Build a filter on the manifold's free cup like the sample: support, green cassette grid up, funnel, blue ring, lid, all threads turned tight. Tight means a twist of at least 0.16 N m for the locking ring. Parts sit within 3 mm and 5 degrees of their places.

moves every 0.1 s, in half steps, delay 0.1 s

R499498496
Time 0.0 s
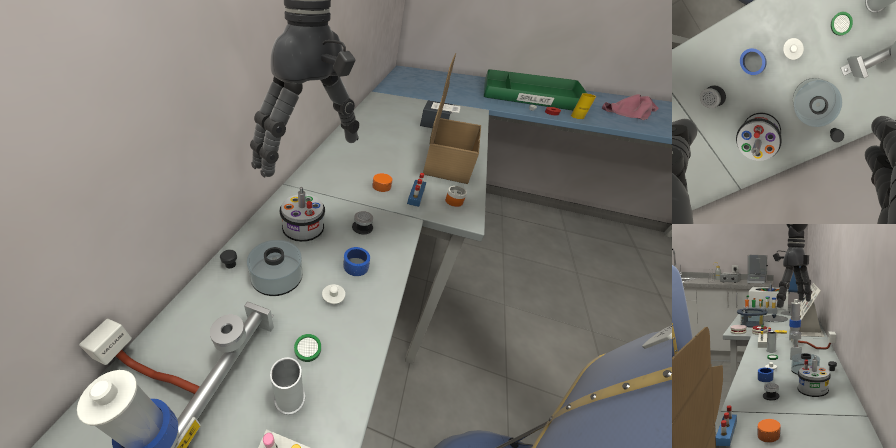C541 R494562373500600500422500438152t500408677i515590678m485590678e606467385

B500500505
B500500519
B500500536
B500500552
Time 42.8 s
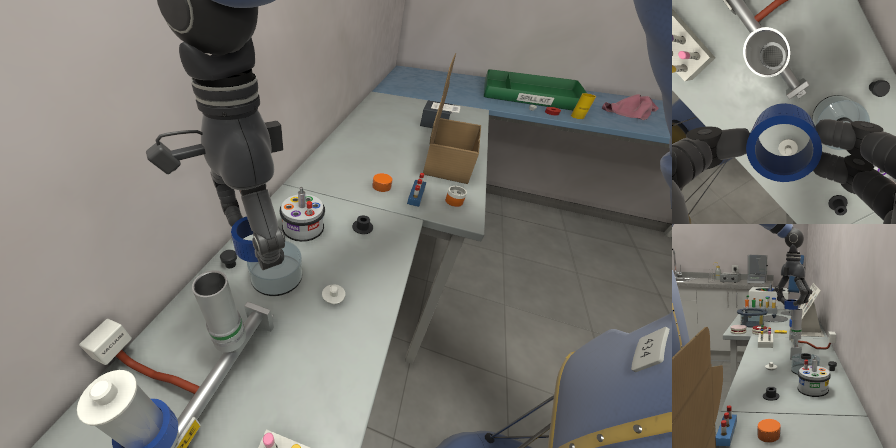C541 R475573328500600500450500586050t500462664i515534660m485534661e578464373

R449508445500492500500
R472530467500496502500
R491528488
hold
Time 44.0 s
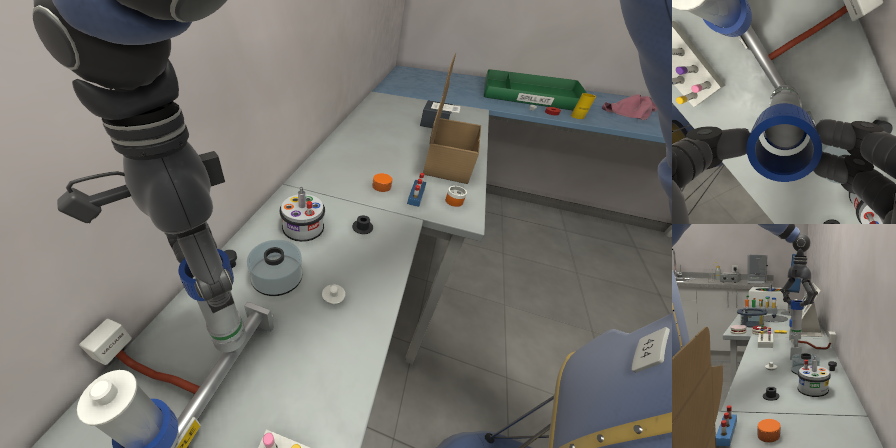C541 R464579316503600501444501583050t500462664i515534660m485534661e566468361

R502536498
R502528498
R502526498
R502532498
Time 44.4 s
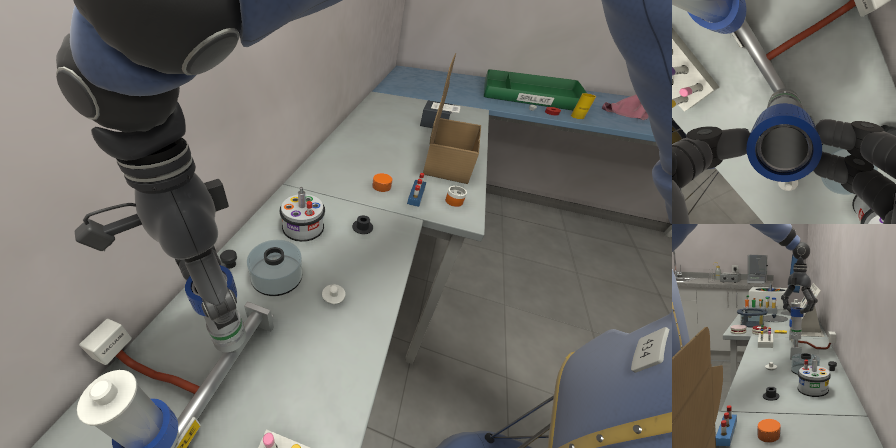C541 R464587316503600501444501583050t500462664i515534660m485534661e563471362

R502542498
R502550498
R502548498
R502540498
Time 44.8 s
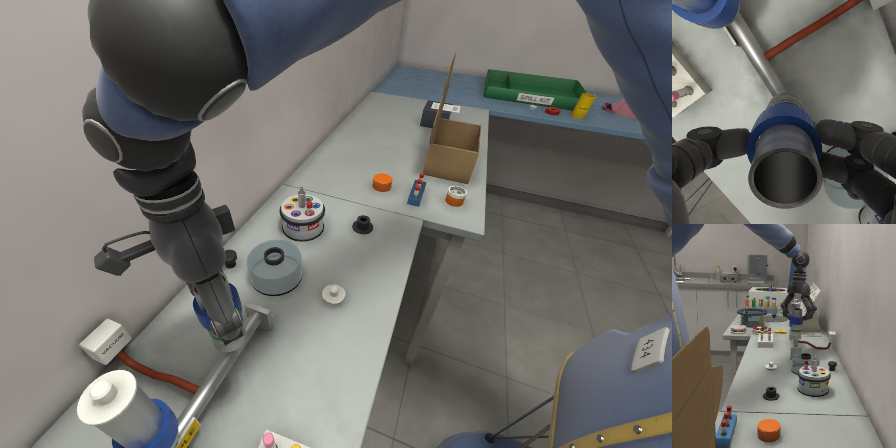C541 R464597316503600501444501583050t500462664i515534660m485535661e559475365

R504530498
R504526498
R502522498
R500520498
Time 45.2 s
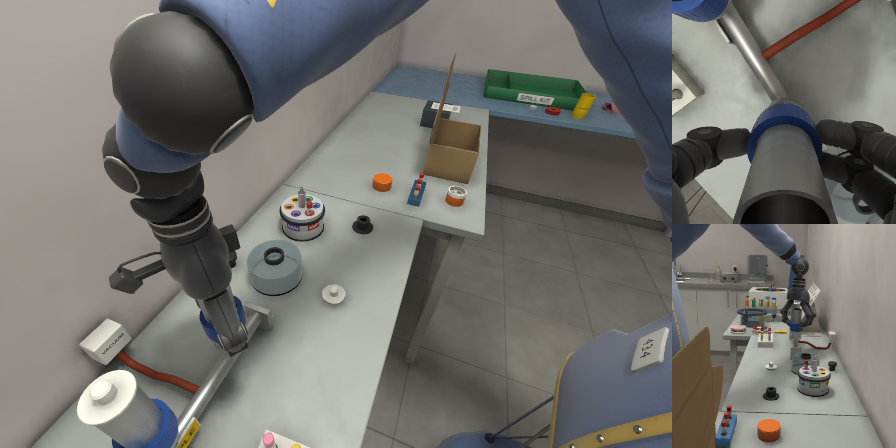C541 R464603316503600501444501583050t500462664i515534660m485535661e556479367

hold
hold
R502498496
hold
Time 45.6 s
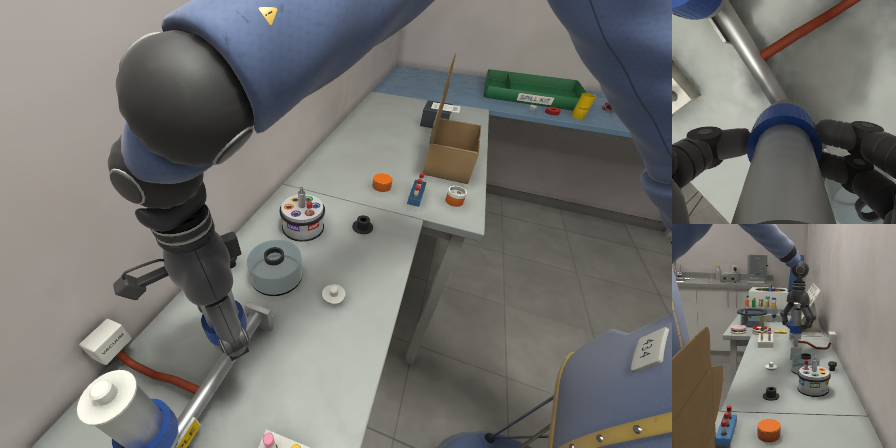C541 R464605316503600501444501583050t500462664i515534660m485535661e555480368

hold
hold
R500498498
R498500498502500498500
R498504500
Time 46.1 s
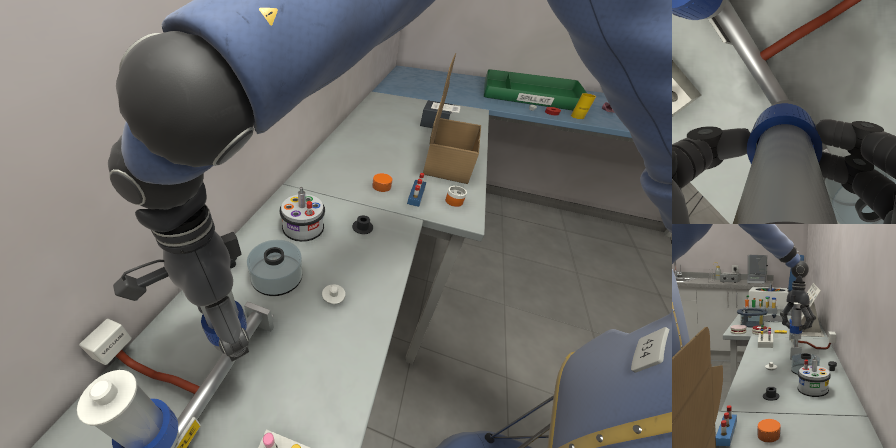C541 R464606316503600501444501583050t500462664i515534660m485535661e555480368

R500506498
R502508498
R502498498
hold
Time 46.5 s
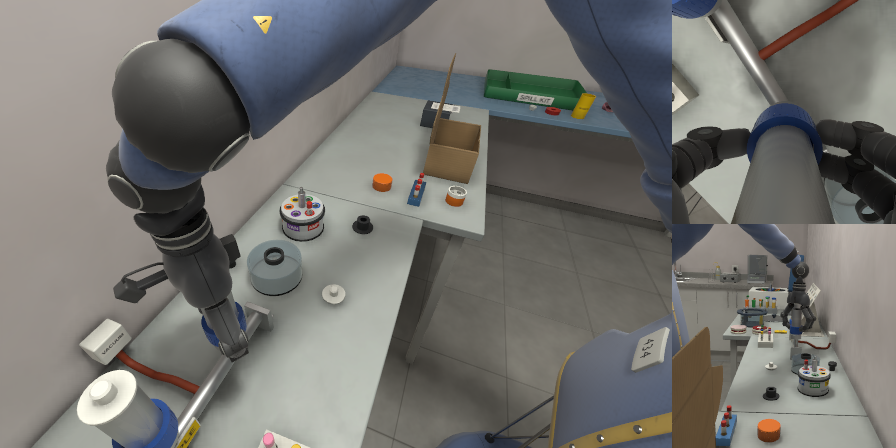C541 R464607316504600502444501583050t500463664i515534660m485535661e554481367

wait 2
R500498498
hold
R500498498500502500500
R500498498500524500500i500494499m500495499
R500498498500552500500
R500498498500578500500
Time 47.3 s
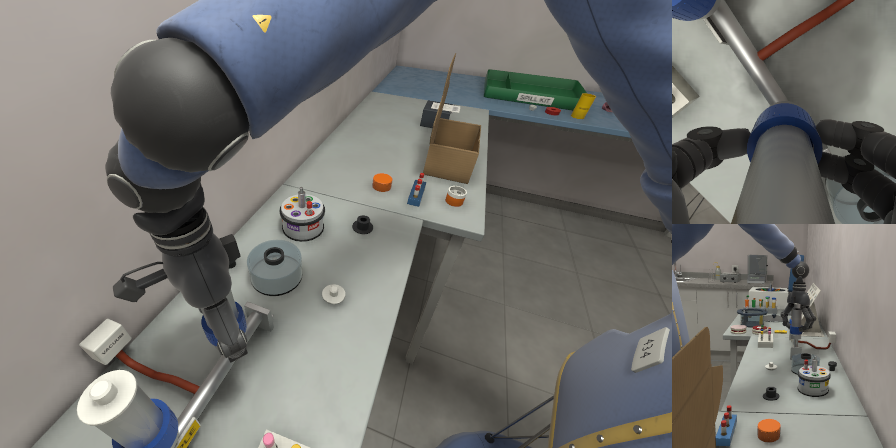C541 R464606316504600501449501586050t500463664i515534660m485535661e554481367

R500498498500594500500t500509496
R500500498500604500500t500509497i500494499
R502500498500608500500
R502498498500606500500t500508497
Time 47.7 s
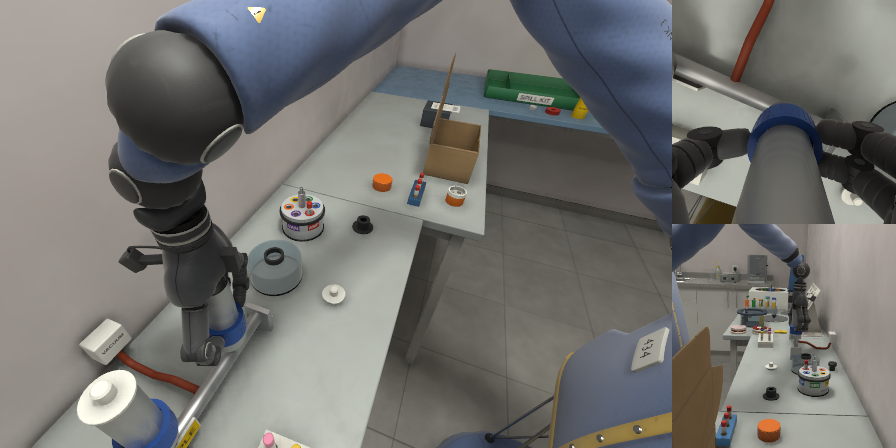C541 R464607316504600499510501599050t500463663i515535660m485535661e551488376

R502498498500604500500
R502500498500602500500e488540535
R502500498500602500500
R502498498500602500500
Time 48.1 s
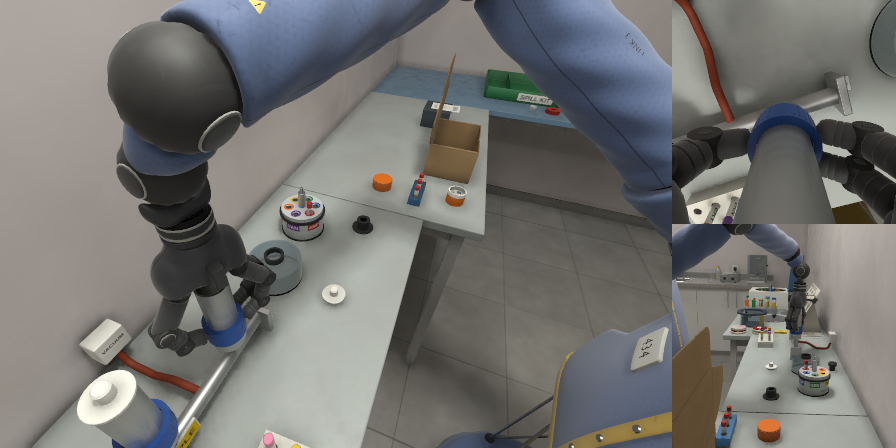C541 R464607316502600497575501566050t500463663i515535660m485535661e549497384

R502500496500602500500
R502500496500602500500e489534525
R502498496500602500500
R502498496500602502500
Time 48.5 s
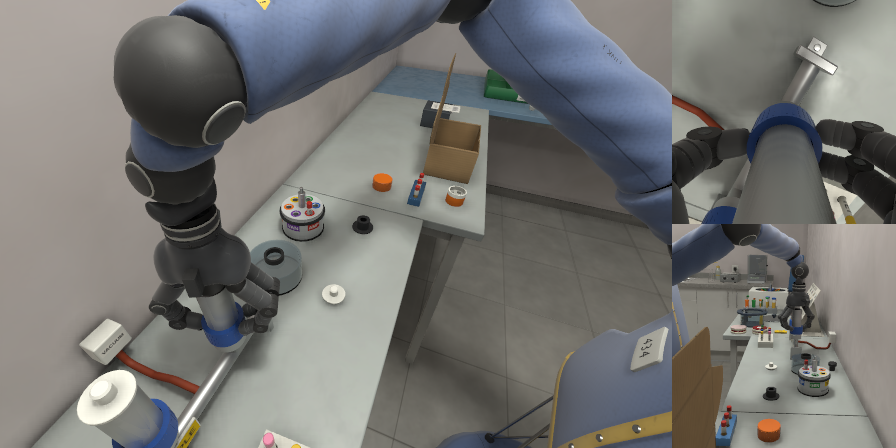C541 R464607317500600496600500498050t500462663i515534660m485535661e547504390

R502500496500602502500
R502498496500602500500e490526509
R502498496500600500500
R502498494500598500500e499492490
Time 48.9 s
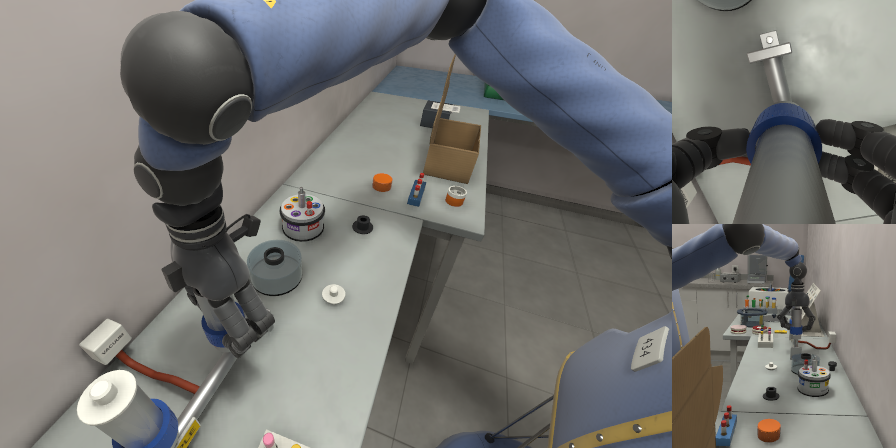C541 R464607317497600497573500432050t500462663i515534660m485535661e545510394

R502498496500594500500e499486486
R502498494502590500500e495494488
R502498496500590500500e497490486
R502498496500590500500e497490486
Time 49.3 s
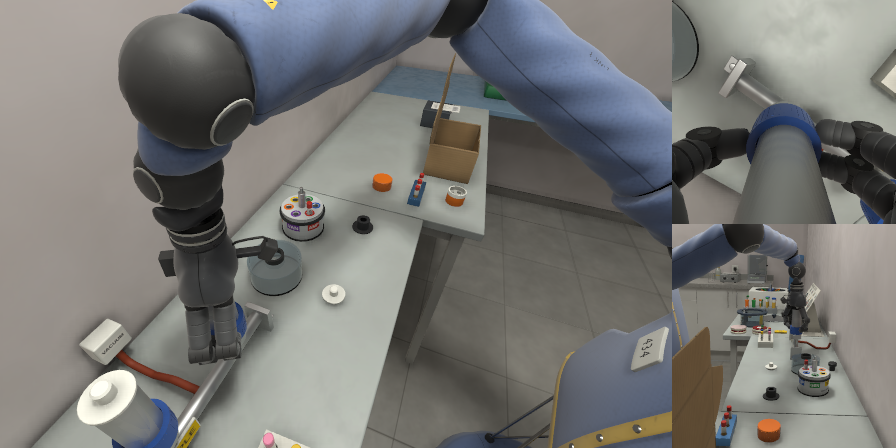C541 R464607316496600500513500401050t500462664i515534660m485534661e545509392

R502498496502590502500e493500488
R500498496502590500500e497490482
R500498496500590500500e497492484
R502498496500590500500e493500488
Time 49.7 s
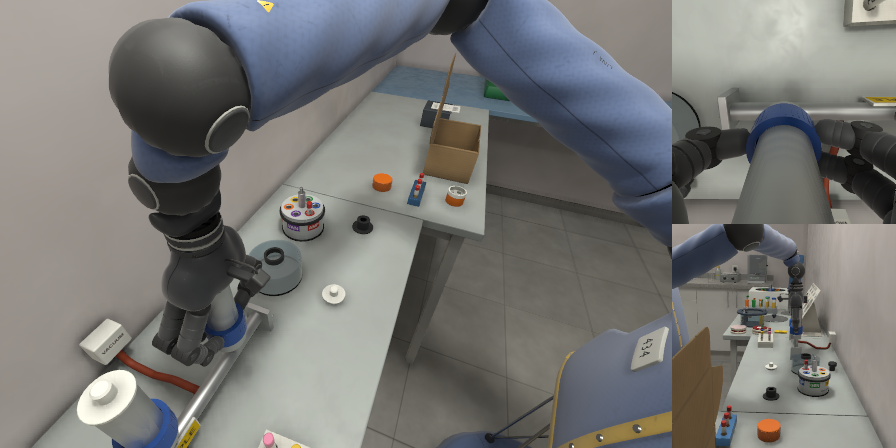C541 R464607316496600502458500409050t500462663i515534660m485534661e544507389

R502498496500590500500e497492484
R500498496500586500500e503476476
R500498496502578500500e510460467
R500498496502558500500e510462469
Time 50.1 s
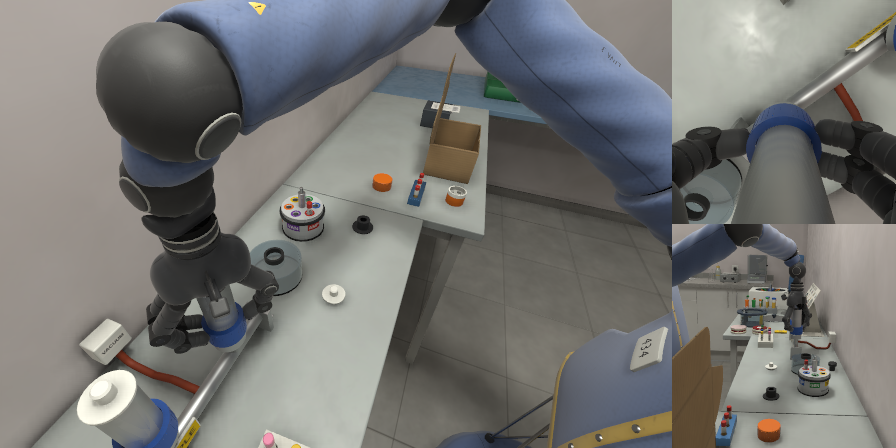C541 R464607316499600503409500459050t500462663i515534660m485534661e545503386

R502498496500528500500
hold
R500498496500500500500
hold
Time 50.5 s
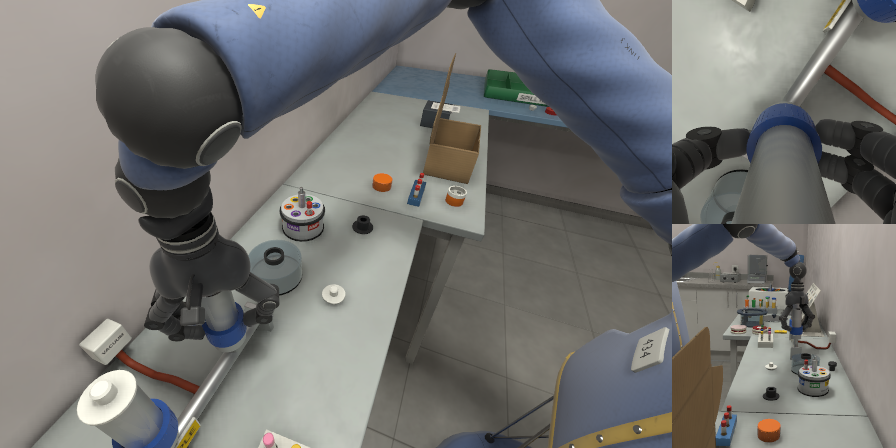C541 R464607316500600504401500485050t500462663i515534660m485535661e546498382

R502498496t500506498i500498500m500498500e500496494
Rt500501500i500499500m500499500e503488490
R500498496500498500500t500499501i500501503m500501503e505484486
R500498496500496500500t500497505i500503505m500503505e505484486
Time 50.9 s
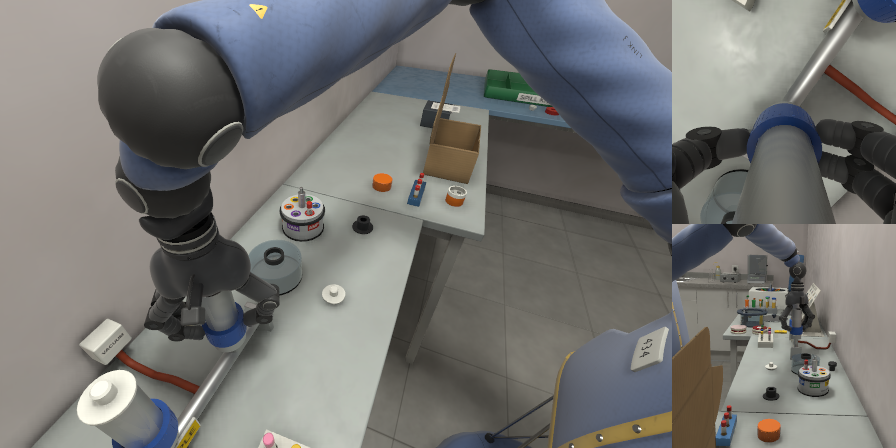C541 R464607316500600504401500485051t500462664i515535661m485535662e547497381

R502498496500480500500t500497506i500504507m500504507e507482488
R502496498500454500500t500495507i500504506m500504506
R502494500498428498500t500499503i500503505e506494504
R500492500496408498500t500499500
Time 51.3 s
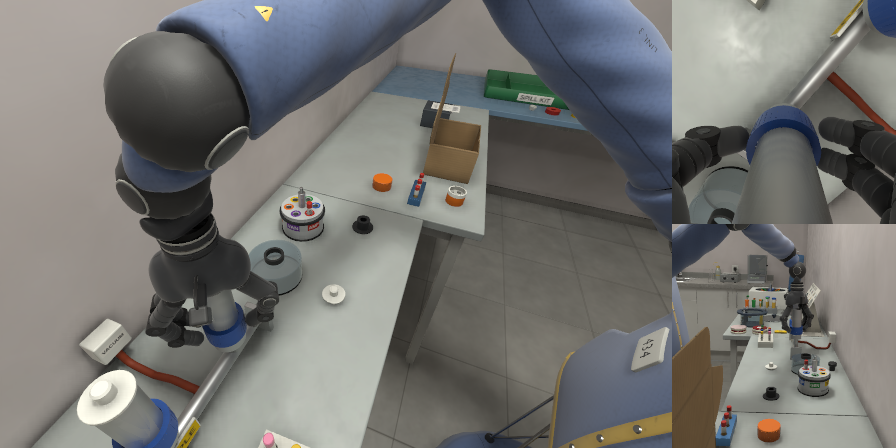C541 R464607316499600504405500470060t500457670i515539668m485540669e549492379

R500494498496400498500t500502497i500501501e514480491
R500492498498396498500
R502492496500396496500t500500499
R500496498500394498500e512468469
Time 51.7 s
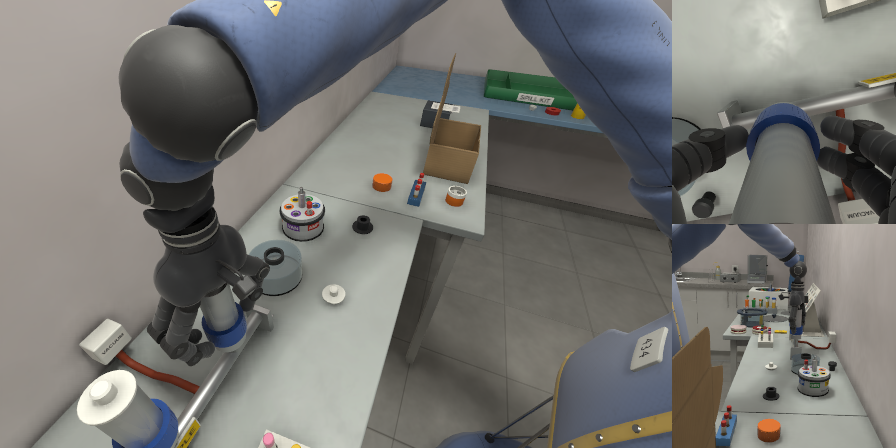C541 R464606316499600501446500416061t500458669i515541670m485541670e552488377

R500498498500392498500
R502498500500390500500e516466465
R502498498500390500500m500501500
R502496500500390500500e518468461
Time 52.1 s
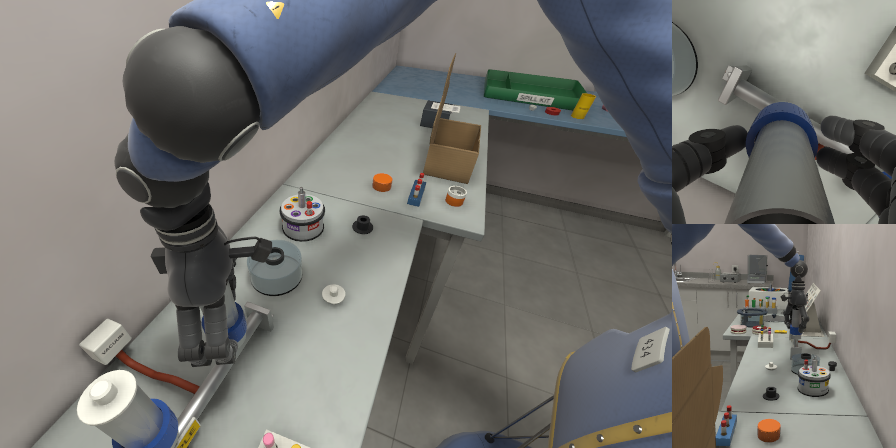C541 R464605316500600500521500402061t500457669i515541670m485541670e556481370

R500496498500390500500
R500496498500390500500e516470455
R500498498500390500500
R500498498500388500500e513472451
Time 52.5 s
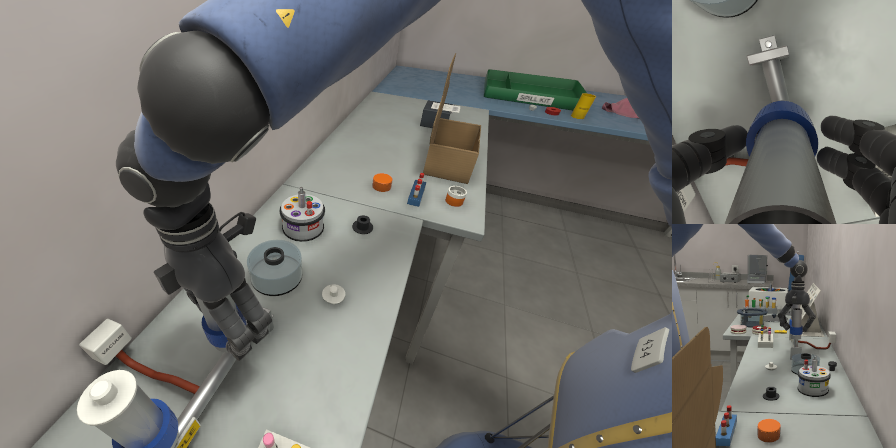C541 R464605316500600501584500446062t500457669i515541670m485541670e560474361

R500498498500386500500
R500498498500384500500e513476445
R500498498500386500500
R502496498500388500500
